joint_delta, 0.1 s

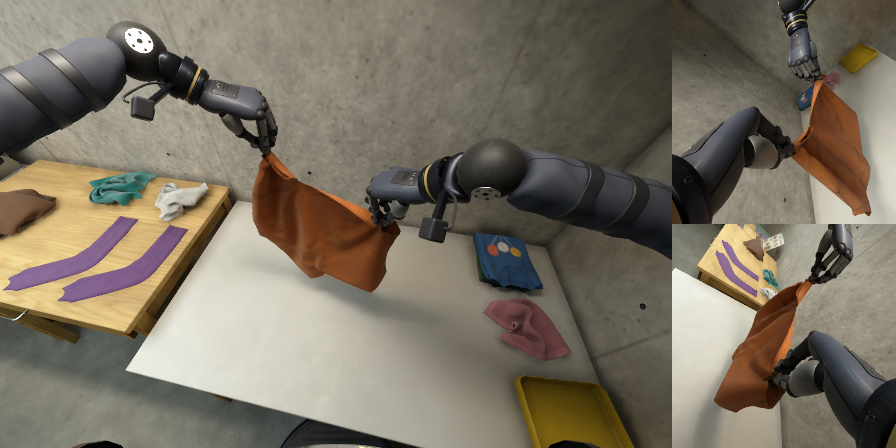R joints 82 53 -77 127 67 -58 22, 472 -87 463, 19 3 -98, 56 81 14, 0, tips 15 37 125, 21 52 126, 6 51 125, -13 47 122, -27 49 109. L joints 100 47 -90 83 131 -62 -61, 585 143 547, 18 -20 -96, -1 98 -20, 0, tips 12 -44 124, 22 -49 125, 5 -50 127, -13 -47 121, -28 -49 109. Torso joints 907. Base. Head 0 49. Camera 129 0 836, 66 0 -75, 0 -100 0

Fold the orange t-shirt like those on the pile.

R501498500501499498503500t505539479i497477489m499489494r500500500l500501500 L500502501502500500499500t508465480i497522490m500513493r500500500l500500500 B500500443
